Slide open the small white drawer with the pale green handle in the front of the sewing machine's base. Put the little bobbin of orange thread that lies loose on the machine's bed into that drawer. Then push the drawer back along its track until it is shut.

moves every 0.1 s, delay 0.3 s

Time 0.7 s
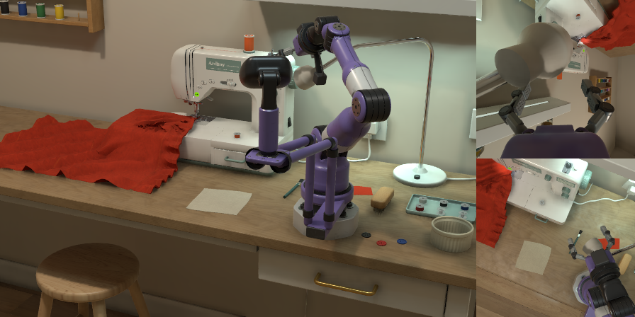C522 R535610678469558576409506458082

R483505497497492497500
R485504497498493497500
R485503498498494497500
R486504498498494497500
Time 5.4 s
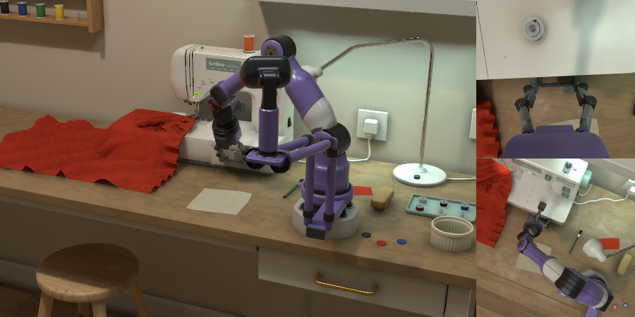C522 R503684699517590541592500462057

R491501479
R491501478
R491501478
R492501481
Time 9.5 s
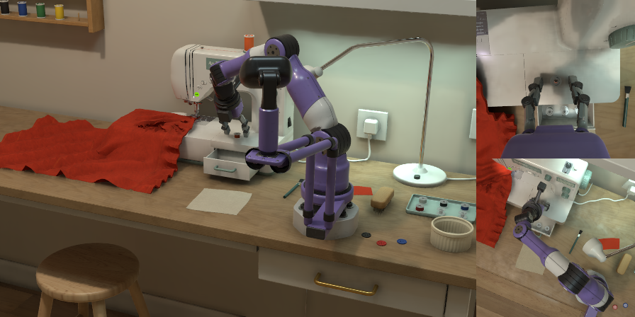C522 R504670715519586547592500462044

hold
hold
hold
hold
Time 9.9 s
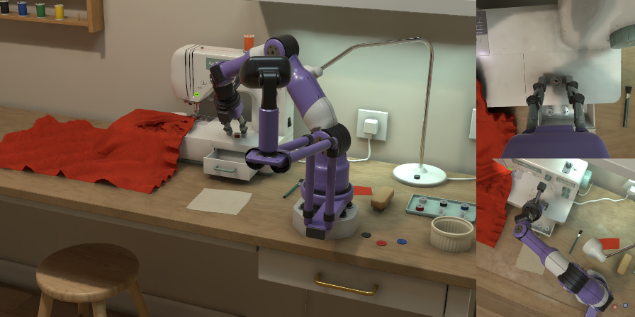C522 R504670715519586547592500462018

R499494498500500500493
R498488494500500500504
R494487484
R490491473
R487499468
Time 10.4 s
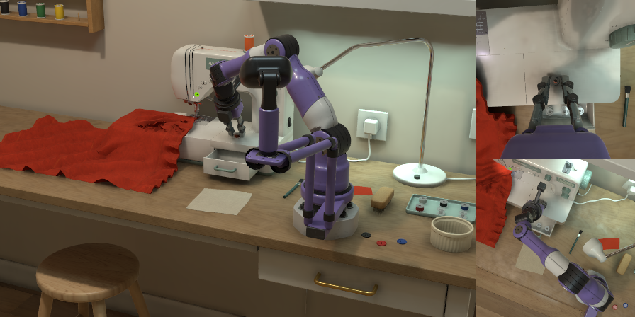C522 R504667713519586547592500462019

R487507470
R492519482
R498528496
R501532503
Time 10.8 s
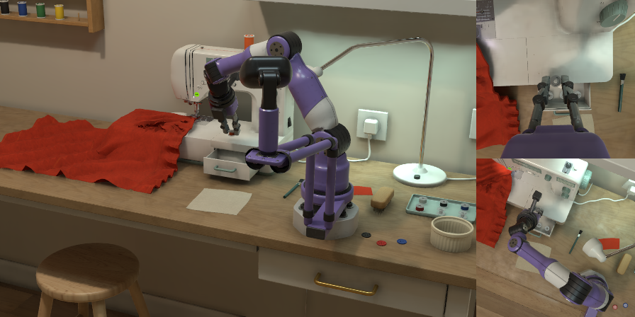C522 R499666701519586547592500462019

R502531504
R502526503
R501520502
R500512501
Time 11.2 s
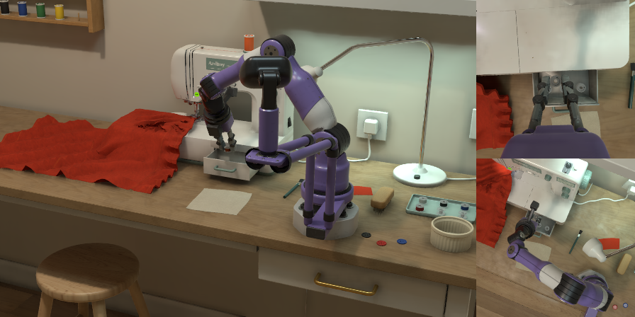C522 R498678700520586547592500462019

R500505500500500500511
hold
R500501500
hold
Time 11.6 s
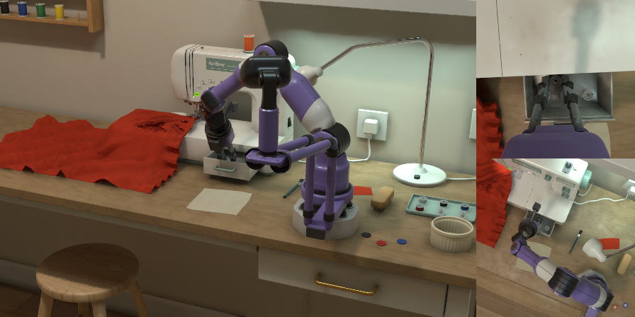C522 R499685701519586547592500462019

hold
hold
R499494499
R499487496
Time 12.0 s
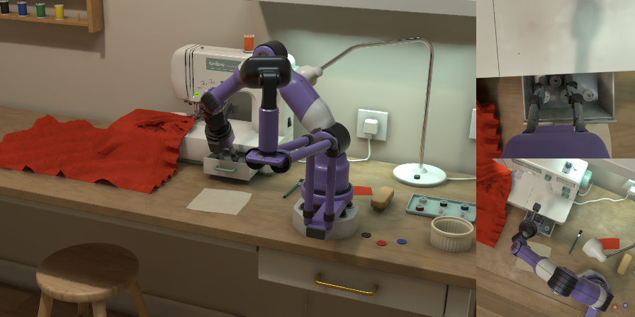C522 R499686701519586547592500462030

R498477493
R496471488
R494475475498500501500
R492485463496500501500
